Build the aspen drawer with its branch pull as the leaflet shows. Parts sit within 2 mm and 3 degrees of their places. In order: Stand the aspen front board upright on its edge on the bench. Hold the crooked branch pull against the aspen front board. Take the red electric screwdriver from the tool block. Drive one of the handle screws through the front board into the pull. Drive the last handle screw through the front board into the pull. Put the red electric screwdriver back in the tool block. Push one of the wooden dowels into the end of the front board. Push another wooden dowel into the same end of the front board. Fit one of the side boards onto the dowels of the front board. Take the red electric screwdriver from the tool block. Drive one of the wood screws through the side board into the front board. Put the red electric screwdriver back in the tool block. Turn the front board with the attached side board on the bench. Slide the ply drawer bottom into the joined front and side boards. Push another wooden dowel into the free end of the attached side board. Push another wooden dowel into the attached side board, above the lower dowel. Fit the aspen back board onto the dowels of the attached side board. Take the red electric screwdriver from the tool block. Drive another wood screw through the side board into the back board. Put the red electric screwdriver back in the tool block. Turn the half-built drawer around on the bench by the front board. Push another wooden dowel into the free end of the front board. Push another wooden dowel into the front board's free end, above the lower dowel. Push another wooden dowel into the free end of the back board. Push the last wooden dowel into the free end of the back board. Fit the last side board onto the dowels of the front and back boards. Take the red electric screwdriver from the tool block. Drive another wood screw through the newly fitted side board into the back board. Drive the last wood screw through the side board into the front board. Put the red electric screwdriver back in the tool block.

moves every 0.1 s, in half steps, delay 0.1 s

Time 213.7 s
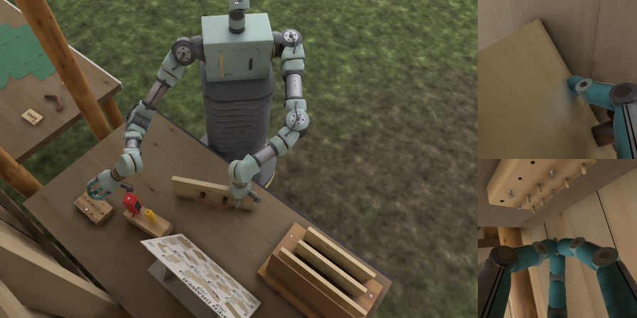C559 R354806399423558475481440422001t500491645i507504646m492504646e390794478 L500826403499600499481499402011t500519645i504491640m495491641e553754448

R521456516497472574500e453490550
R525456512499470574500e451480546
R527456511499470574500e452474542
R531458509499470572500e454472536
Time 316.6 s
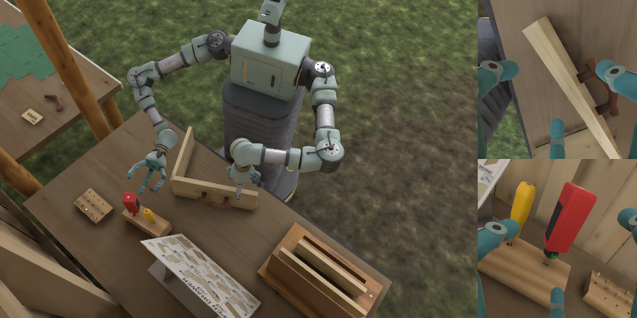C559 R405800405471504404405513529115t500447647i563536647m438536647e394765517 L502795403500600498478498402089t500552646i545474646m454474647e572733401

R524428537527536444500t500489500i490494500m509495500
R534434540530536440500t500487500i490494500m510495500
R545442536533536438500t500497500i494497500m505497500
R555454529535536438500t500523499i473485497m526485497
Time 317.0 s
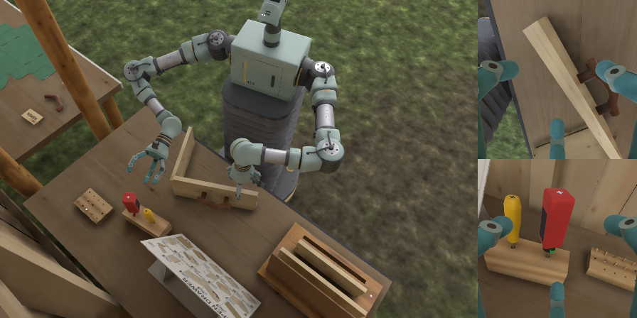C559 R407790410458524412419533548105t500438647i551530647m448530647e392758517 L502795403500600498478498402089t500552646i545474646m454474647e572734401

R564464523535536438500t500506500i497498500m503498500
R571476516538536439500t500502500
R578488506539536440500t500495500
R583498499539536440500i505503500
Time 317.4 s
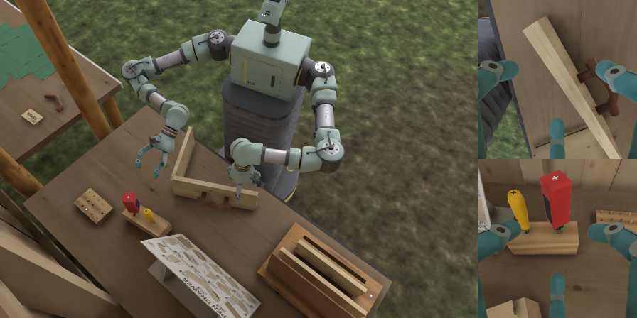C559 R415785414456552427442546568083t500447647i541523647m459524647e393752508 L502795403500600498478498402089t500552646i545474646m454474647e572734401

R585506494539536442500
R586512491539538442500
R587518488542538443500
R589522488542540443500
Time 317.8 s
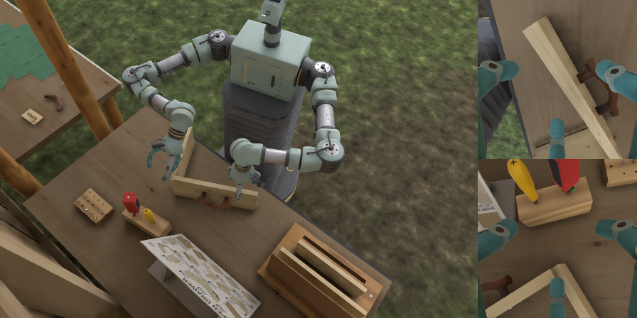C559 R427786414464577447471544585090t500447647i545526647m454527647e398746494 L502795403500600498478498402089t500552646i545474646m454474647e572734401

R590526489540540444500 L501498502
R587526493539540447500
R584526496536538450500
R570520499531532457500
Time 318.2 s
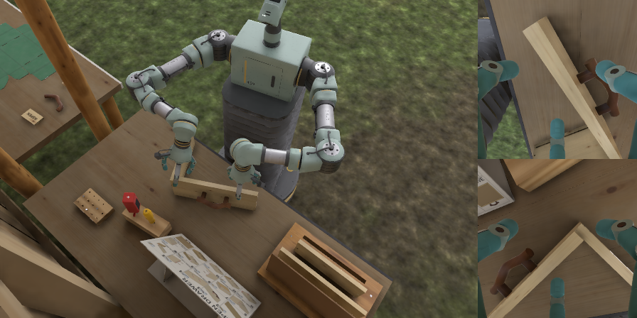C559 R440791413480594471500529596090t500447647i545526647m454527647e405741482 L502795403500600498478498402089t500552646i545474646m454474647e572734401

R553514500522526468500
R533508500515516480500
hold
hold
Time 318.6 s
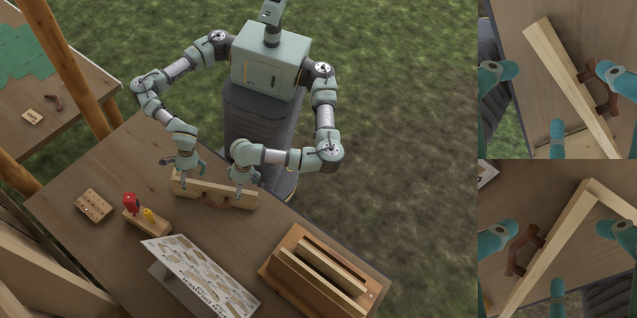C559 R449794412496599487519514597090t500447647i545526647m454527647e410740476 L502795403500600498478498402089t500552646i545474646m454474647e572734401

R503498503
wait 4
R499498503
hold
hold
R501510506
R502526508
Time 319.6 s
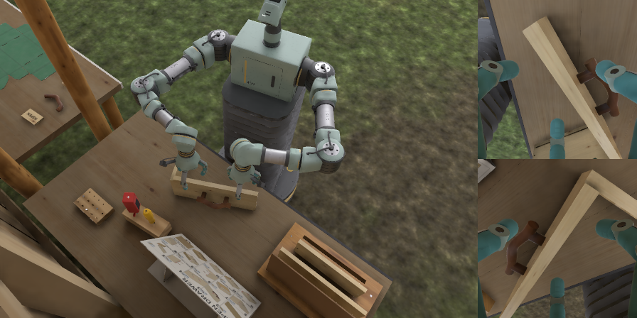C559 R450794413497599489521512597090t500447647i545526647m454527647e410740476 L502795403500600498478498402089t500552646i545474646m454474647e572734401

R502556508
R500582504501500497500
R499604498
R498612492
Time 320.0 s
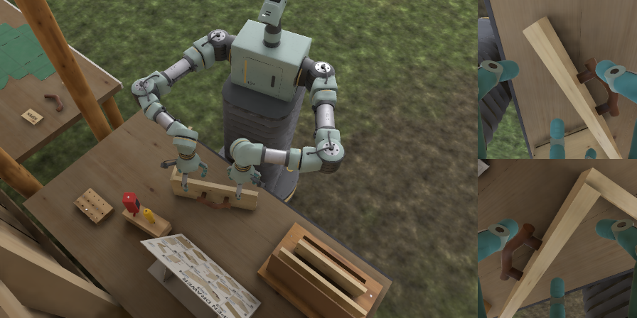C559 R450801413497599489521512597090t500447647i546526647m454527647e410745476 L502795403499600498478498402089t500552646i545474646m454474647e572734401

R499606489
R499590489
R499566489
R499544489
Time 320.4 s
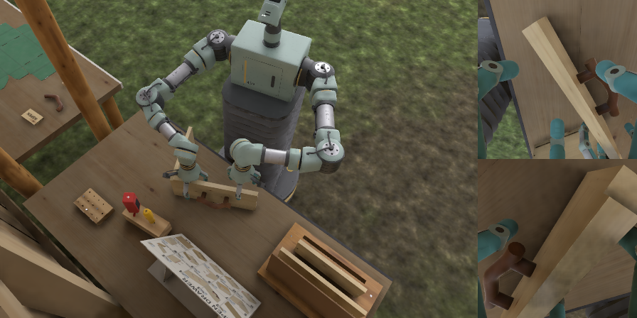C559 R450817412498599489521511597090t500447647i546526647m454527647e412756477 L502795403500600498478498402089t500552646i545474646m454474647e572734401

R498526490
R499514494
R500506496
hold
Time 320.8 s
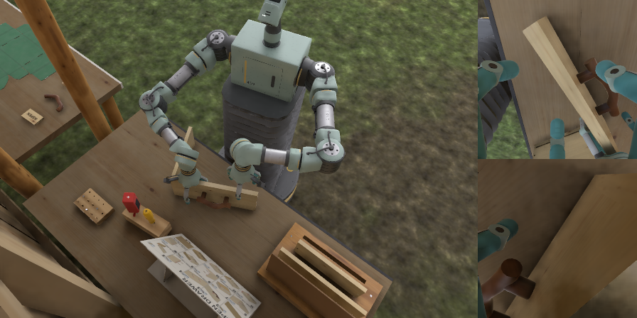C559 R449823410498599489521511597090t500447647i546527647m454527647e414761476 L502795403500600498478498402089t500552646i545474646m454474647e572734401

hold
hold
Rt500510500i499498500m501498500
Rt500531500i499497500m502497499
Rt500530501i499496500m502496499
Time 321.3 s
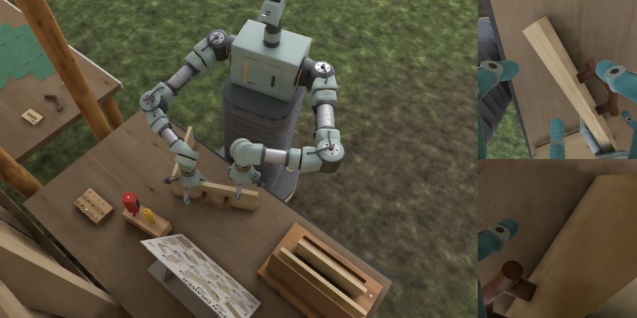C559 R449823410498599489521511597090t500448647i546528647m454528647e414761476 L502795403500600498478498402089t500552646i545474646m454474647e572734401

Rt500539490i498495500m502495499
Rt500541477i498494500m502494499
Rt500539473m502495500
Rt500531474m501496501
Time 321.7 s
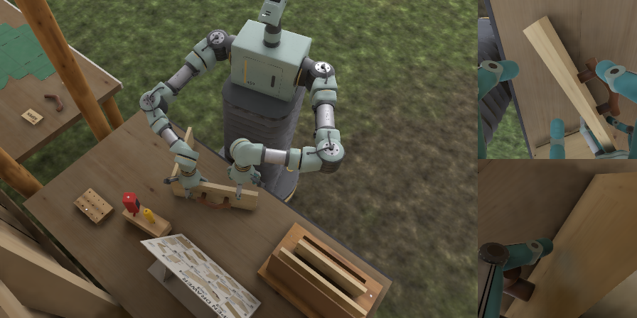C559 R449824410498599489521511597058t500493640i545525647m455525646e414761476 L502795403500600498478498402089t500552646i545474646m454474647e572734401

Rt500530472i498495500
Rt500530470i498492501m501491502
Rt500529468i498488501m501487502
hold
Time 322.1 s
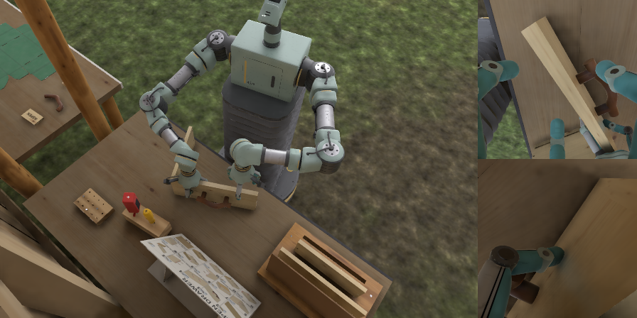C559 R449824409498599488521512597057t500500637i545531646m454531646e414761477 L502795403500600498478498402089t500552646i545474646m454474647e572734401

hold
hold
R495496504504504500500
R487496506504508500500
R476496509503516501500
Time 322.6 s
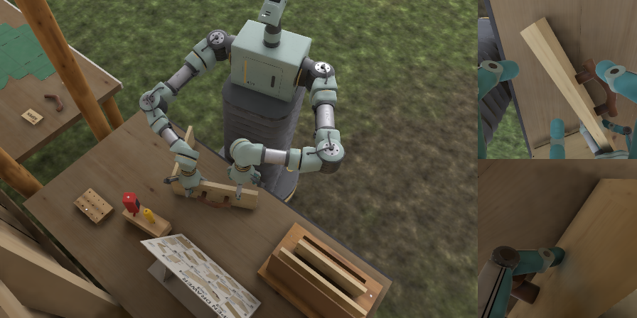C559 R449824409498599488521512597058t500501637i545531647m454531648e414761477 L502795403500600498478498402089t500552646i545474646m454474647e572734401

R461494511502522499500
R447494514502530499500i500491499m501490497
R433494518502538499500i500487499m501486496
R426494521503542501500i500482498m499482496
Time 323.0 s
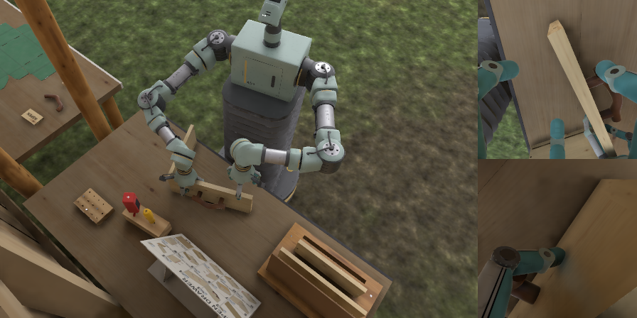C559 R444824411496599488531513594060t500502636i546532646m454533647e412761479 L502795403499600498478498402089t500552646i545474646m454474647e572734401

R421494525503546501500i500476498m501475495
R420492528502548499500i499472497m503471496
R421492530502548499500i497471498m507469497
R424492531502548499500
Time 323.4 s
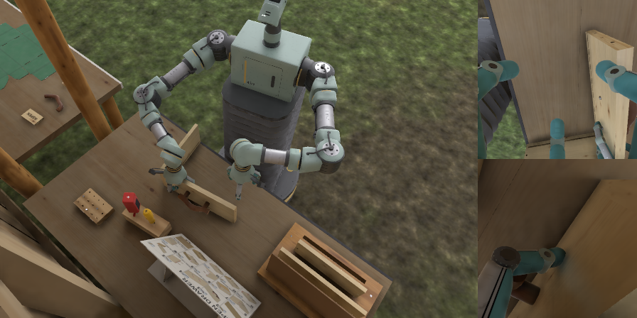C559 R432824414493599489552513584059t500501637i546531646m453531644e407759484 L502795403500600498478498402089t500552646i545474646m454474647e572734401

R429492528502546499500
R439492526502540499500
R451492523504534498500
R463492519504526498500
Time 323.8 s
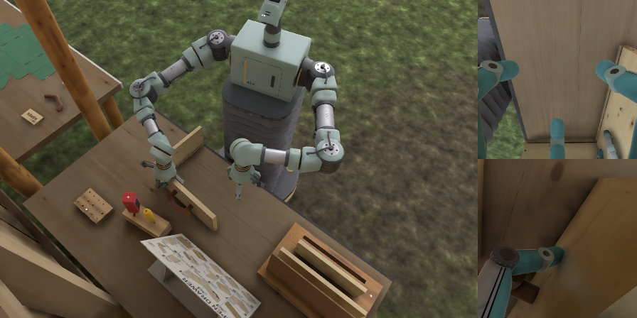C559 R421824418491599491570513570057t500500637i546529646m454530645e403758489 L501795403500600498478498402089t500552646i545474646m454474647e572734401

R476492515502520499500
R485492511
R494492507502508499500
hold
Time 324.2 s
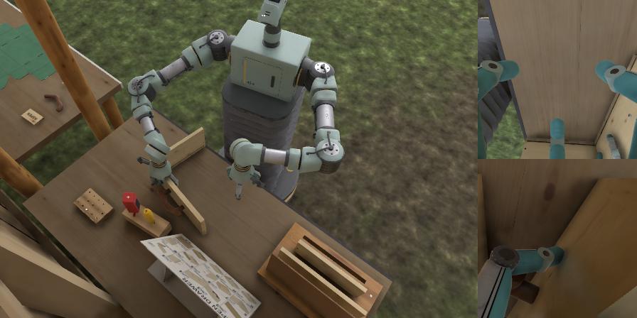C559 R417824420490599492576513563057t500500637i546529646m454530645e401757492 L501795403500600498478498402089t500552646i545474646m454474647e572734401

hold
hold
Rt500517483i510506500m491505500
Rt500489498i511506501m490506502
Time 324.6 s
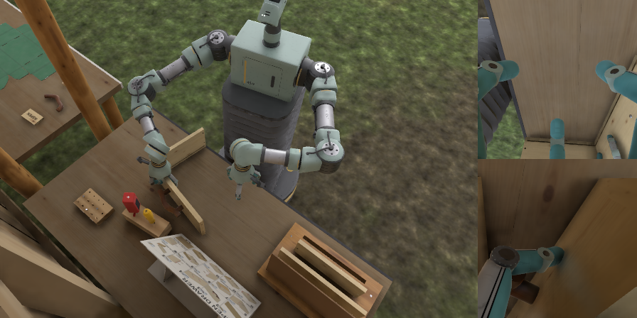C559 R416824420490599492577513562057t500500637i546529646m454530645e401757492 L501795403500600498478498402089t500552646i545474646m454474647e572734401

Rt500484495i512506501
Rt500484494i511503501m492503502
Rt500478500i509503501m493502502
R500500500t500481506i507502501m493502502
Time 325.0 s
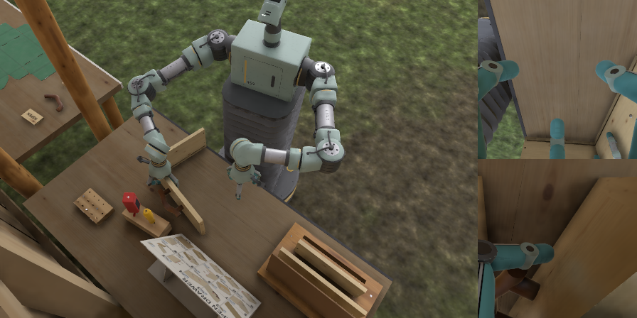C559 R417823420490599492577512562085t500486631i559537648m442536647e401756492 L502795403499600498478498402089t500552646i545474646m454474647e572734401

Rt500487508i508503500m492503500
Ri509506498m490505498
hold
hold
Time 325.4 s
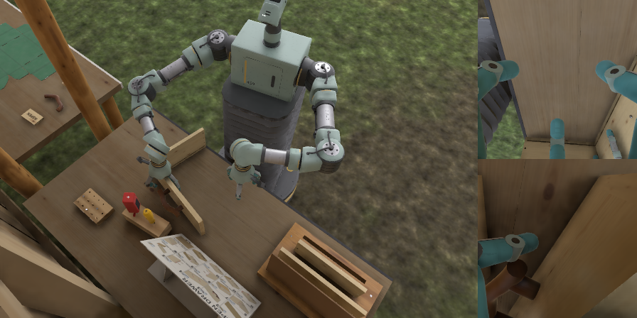C559 R417823420491599492577512562107t500470639i564540649m432541647e401756491 L502795403500600498479498402089t500552646i545474646m454474647e572734401

hold
hold
hold
Ri506503497m504500500
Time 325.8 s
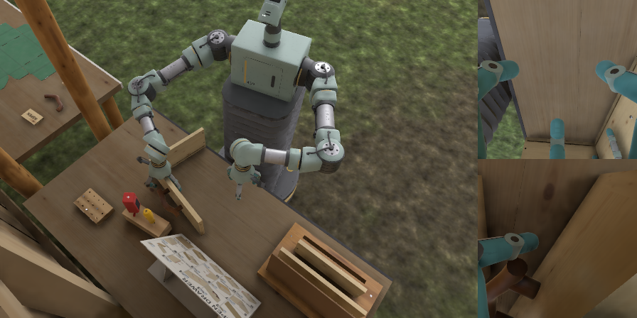C559 R417823420491599493577512562111t500470639i566541649m429543646e401756491 L502795403500600498478498402089t500552646i545474646m454474647e572734401

Ri509504494m505501499
Ri512506492m504502498
Ri515507490m503501498
Ri517507490m500500499
Ri516506492m497499500
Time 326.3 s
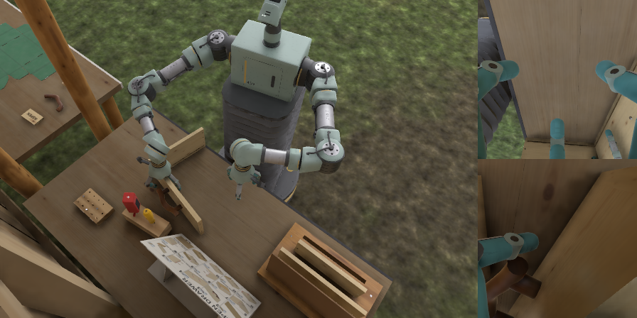C559 R417823420491599493577512562111t500470639i569544645m434544645e401756492 L502795403500600498478498402089t500552646i545474646m454474647e572734401

Rt500501500i510502497m495498501
Ri499496504m496498502
Rt500504499i490492508
Rt500507496i488491508m501499502
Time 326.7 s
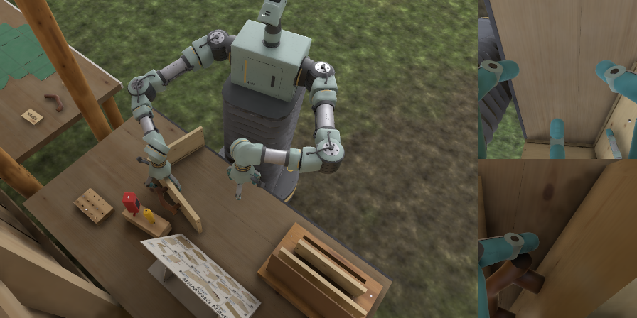C559 R417823420491599493578512562119t500470639i577547643m430542646e401756492 L502795403500600498478498402089t500552646i545474646m454474647e572734401

Rt500506497i486492508m504500502 Lt500499500i499501500m501500500
R503494501t500499500i489494505m505501501 Lt500495500i495503500m504502500
R503490501t500496503m502501500
R503478503498498501500t500495503m500500499 Lt500495500i495503500m504503500
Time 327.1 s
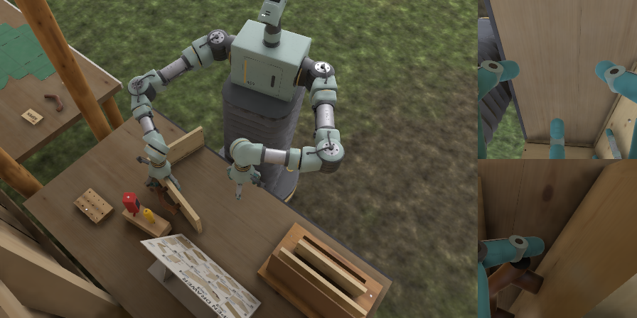C559 R417823420491599493577512562103t500476637i564538651m432542648e401756492 L502795403500600498478498402087t500551646i544474646m455474647e572734401

R503478503m498500499 Lt500495500i496503500m504503500
Lt500495500i496502500m504503500
R503490503500500500500 Lt500498500
Lt500484497i480511495m520511495
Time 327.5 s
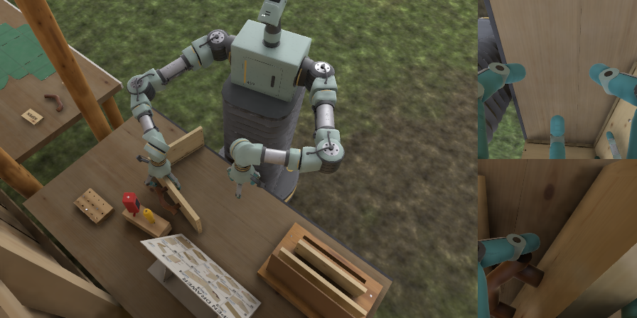C559 R417821420490599492577512563103t500471640i560535653m432542647e401755492 L502795403500600498478498402074t500545646i539478646m460477647e572734401

Lt500496500i495503500m505503500
Rt500494504m498500500 Lt500501501i503499501m499499501
R501502502t500491505m498499499
R501504502t500491505
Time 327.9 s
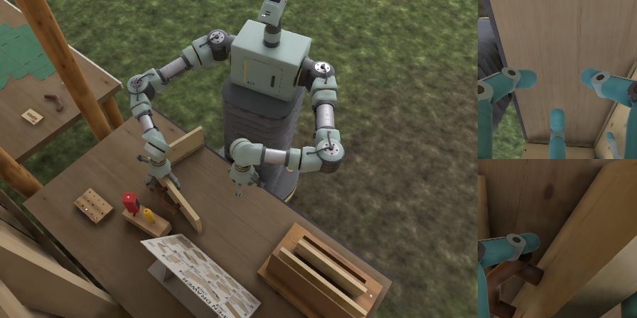C559 R417820421491599492577512562104t500470640i560535653m431542647e401755492 L502795403500600498478498402057t500538646i531482646m469482646e572734401

R502492504m499499500 Lt500502500
R504470505t500497502 Li501499500
R507438506t500498501
R510410508t500498501
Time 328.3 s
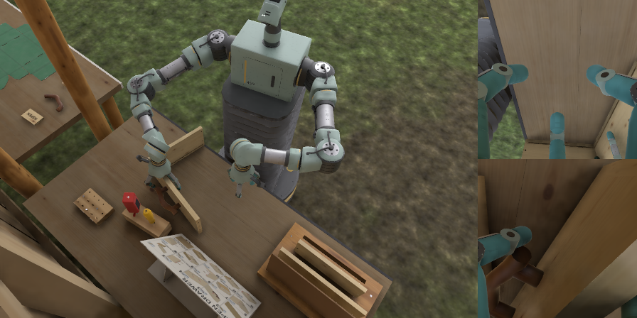C559 R417820421491599492577512563111t500461645i560535653m429542646e401755492 L502795403500600498478498402069t500543647i537479647m463479647e572734401

R514390511
R514376511
R514372511
R511372510t500499500
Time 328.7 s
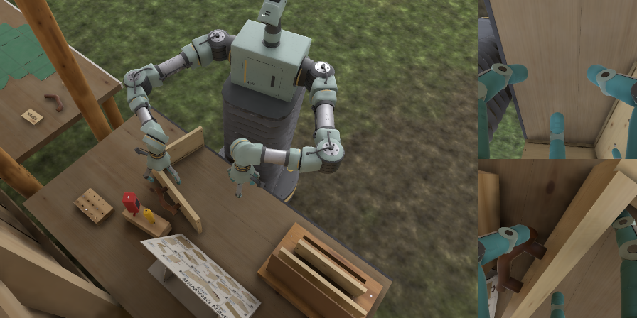C559 R418806422490599492577512562112t500459646i560535653m429541647e399746492 L502795403500600498478498402070t500543647i537479647m463479647e572734401

R509388509
R505408506
R504438505500500500500
hold
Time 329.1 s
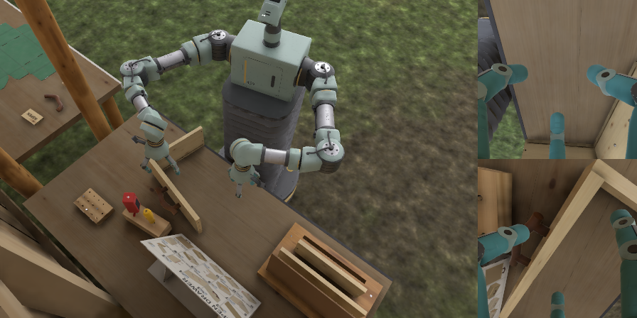C559 R419789423490599492577512562112t500459646i560535653m429541647e398735493 L502795403500600498478498402070t500543647i537479647m463479647e572734401

hold
hold
hold
R503496501
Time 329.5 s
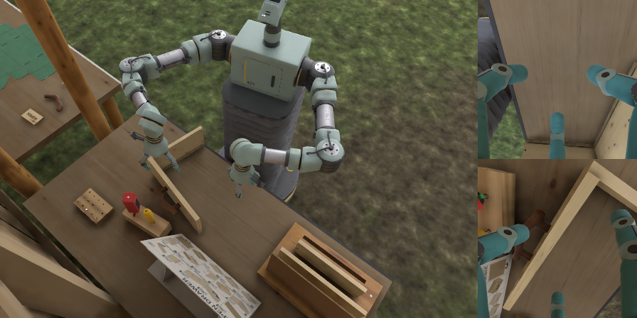C559 R420785423490599492577512562112t500459646i560535653m429541647e398732493 L502795403500600498478498402070t500543647i537479647m463479647e572734401

hold
hold
R504496500
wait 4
B504504492
B511511477
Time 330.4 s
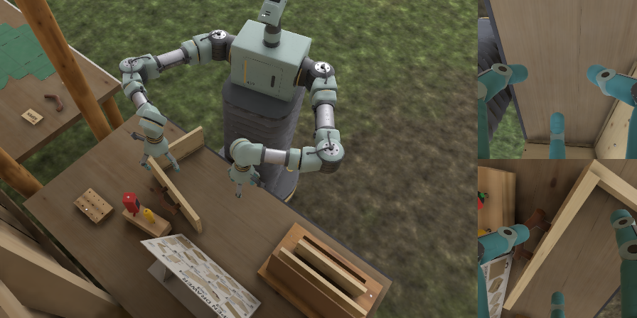C559 R420785423490599492577512562112t500459646i560535653m429541647e399732492 L502795403500600498478498402070t500543647i537479647m463479647e572734401

B521519458
B529525443
B534529435
B534529435
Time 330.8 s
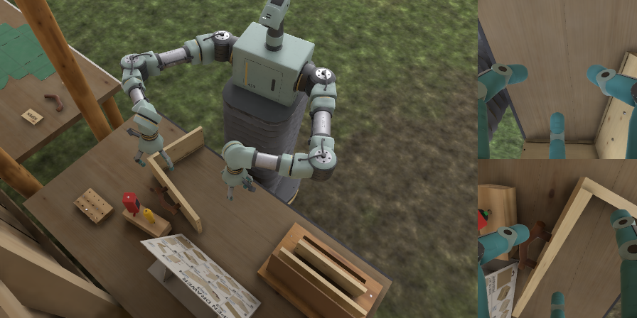C559 R413785426490599493583513555112t500459646i560535653m429541647e399732496 L493795398499600498469497405070t500543647i537479647m463479647e563734388

B530526442
B523519456
B512511475
hold
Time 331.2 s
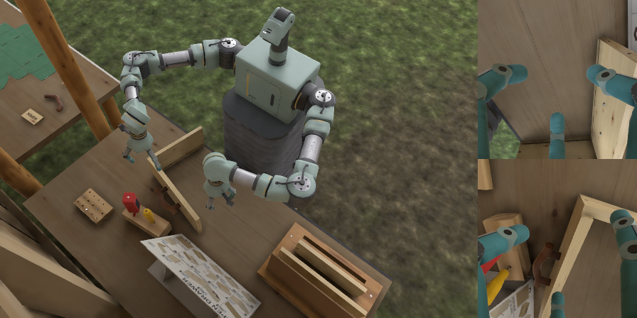C559 R403785429489599495591512540112t500459646i560535653m429541647e400732503 L477796389499600499454498411070t500543647i537479647m463479647e545734370

hold
hold
hold
hold
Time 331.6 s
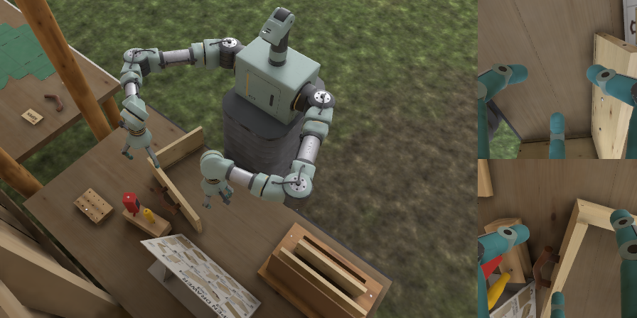C559 R403784432488599495591513539112t500459646i560535653m429541647e400732504 L476794391499600498453497412070t500543647i537479647m463479647e543733368

hold
hold
hold
hold
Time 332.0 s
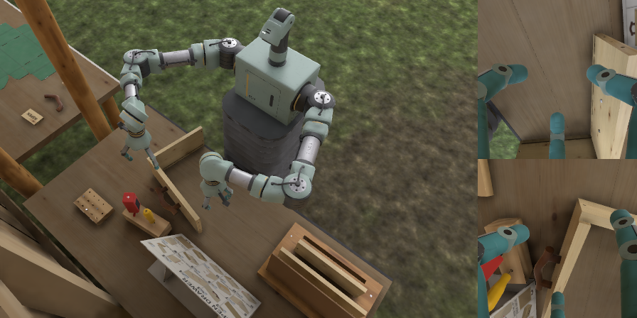C559 R402785431489599495591512539112t500459646i560535653m429541647e401732504 L475795390499600498453498412070t500543647i537479647m463479647e543734368

hold
hold
hold
L503498500
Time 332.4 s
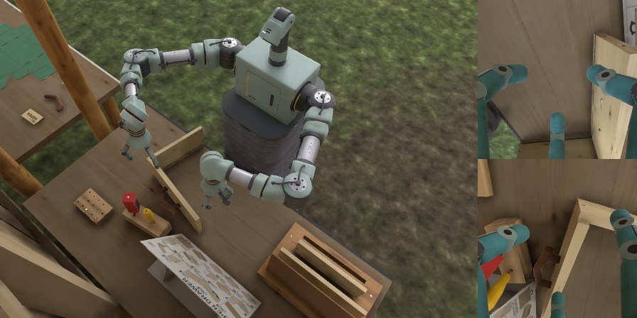C559 R402785431489599495591512539112t500459646i560535653m429541647e401732504 L476795390499600498453498412070t500543647i537479647m463479647e543734368

hold
L507494496500494500500
L515488487500486500500
L531476471500470500500
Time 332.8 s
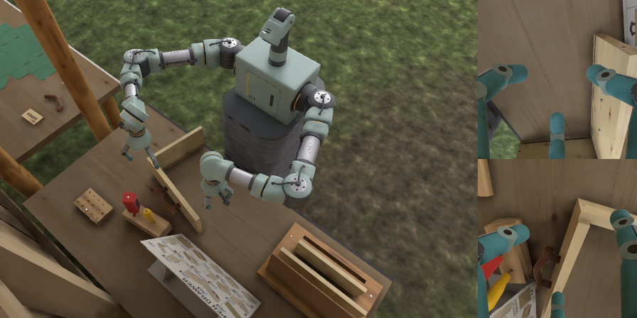C559 R402785431489599495591512539112t500459646i560535653m429541647e401732504 L476795390499600498454498411070t500543647i537479647m463479647e543734368

L549466453500454500500
L563456438500440500500
L574450429500430500500
L577448427500426500500
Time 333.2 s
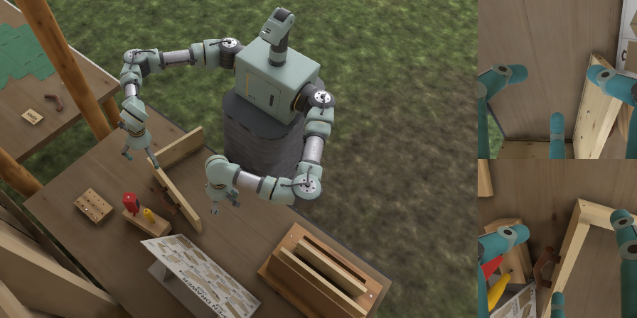C559 R402785431489599495591512539112t500459646i560535653m429541647e401732504 L482791383500600498475498403070t500543647i537479647m463479647e550732366

L578448425500424500500
L578450422500422500500
L578448422498422501500
L578450422498422501500
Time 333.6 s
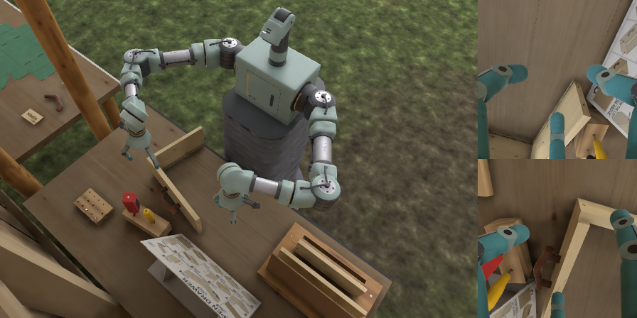C559 R402785431489599495591512539112t500459646i560535653m429541647e401732504 L494783371500600498514498401070t500543647i537479647m463479647e562729364

L578452422498422501500
L578454422500422500500
L576456422500422500500
L577458421500422500500
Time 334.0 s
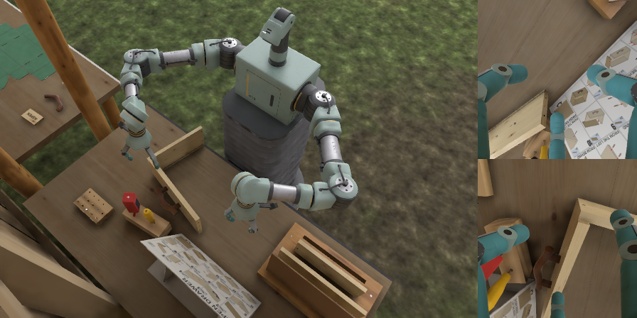C559 R402785431489599495591512539112t500459646i560535653m429541647e401732504 L505776359500600498552498415070t500543647i537479647m463479647e574726364

L578460422498422501500
L578462422498422501500
L580464421498424501500
L579468420500424503500
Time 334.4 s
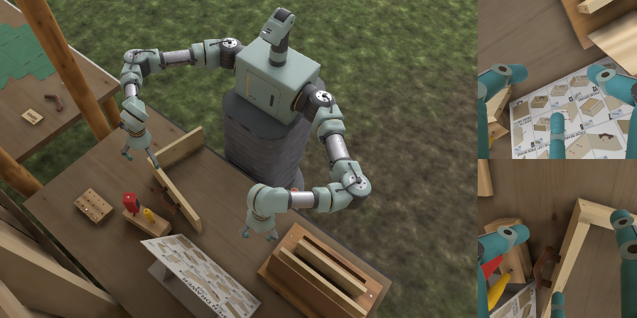C559 R402785431489599495591512539112t500459646i560535653m429541647e401732504 L516771347500600498581498442070t500543647i537479647m463479647e583724365

L580472418501424502500
L580476418501422502500
L580478418500422500500
L581482420500422500500
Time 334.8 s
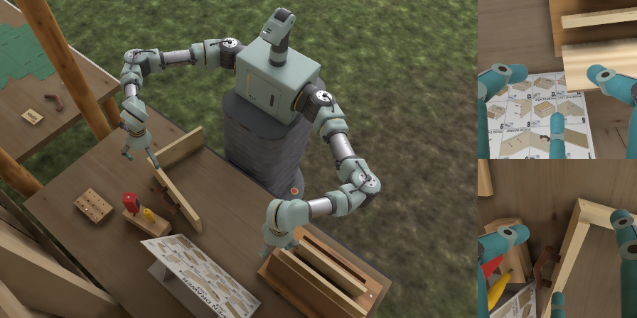C559 R403785431489599495591512539112t500459646i560535653m429541647e401732504 L528767335500600499598500478070t500543647i537479647m463479647e590723366

L581486420498422501500
L583490421498422501500
L583494421498422501500
L583498421500422500500
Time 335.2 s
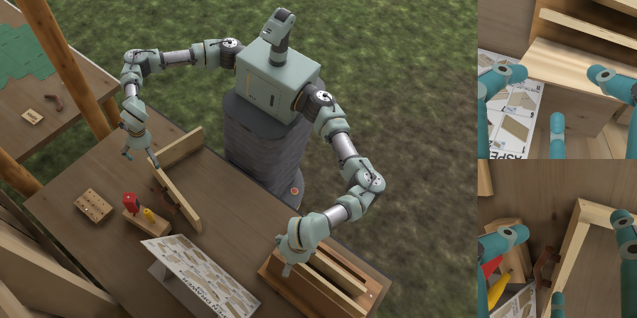C559 R403785431489599495591512539112t500459646i560535653m429541647e401732504 L540765322500600499598500518070t500543647i537479647m463479647e593723367

L581502423500422500500
L580504424500424500500
L578506428500426500500
L567506437500436500500
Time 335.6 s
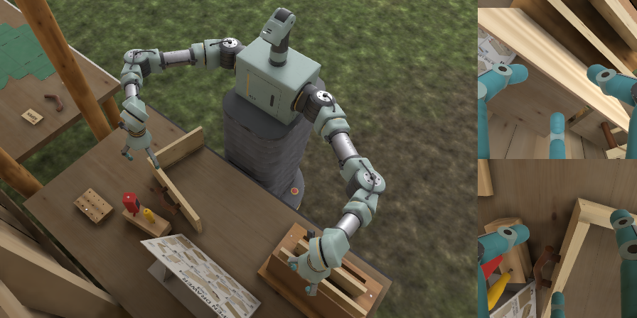C559 R403785431489599495591512539112t500459646i560535653m429541647e401732504 L552766310500600500583500555070t500543647i537479647m463479647e593723367

L555506450500448500500
L536504469500464500500
hold
hold
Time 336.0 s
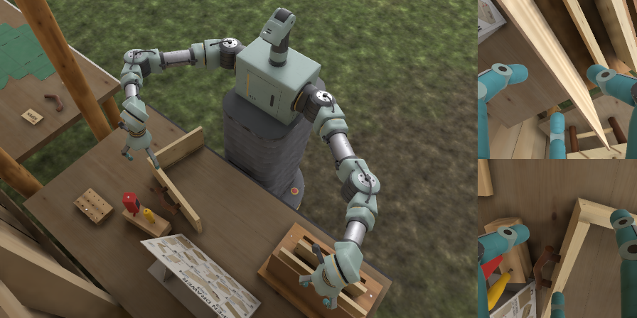C559 R403785431489599495591512539112t500459646i560535653m429541647e401732504 L560767302499600500565500576070t500543647i537479647m463479647e589723366

hold
L501496504
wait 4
L498496507
L497494508
hold
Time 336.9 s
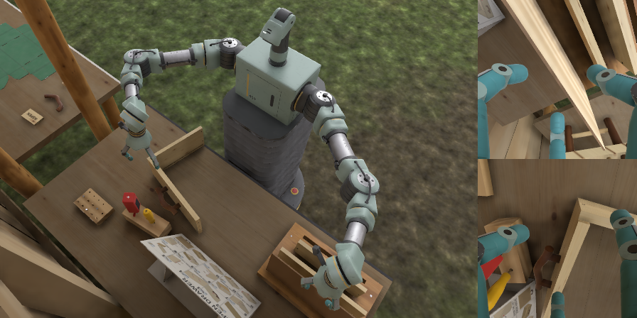C559 R403785431489599495591512539112t500459646i560535653m429541647e401732504 L561767302500600500564500577070t500543647i537479647m463479647e588723366

hold
hold
hold
L500510503
L500528503
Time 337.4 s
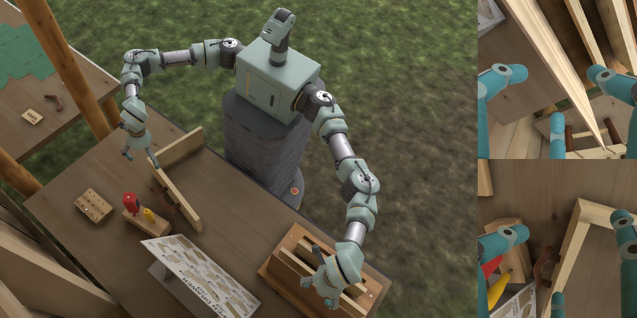C559 R403785431489599495591512539112t500459646i560535653m429541647e401732504 L561767302500600500564500577070t500543647i537479647m463479647e589723366

L500556503
L500580503
L500600503
L500608503
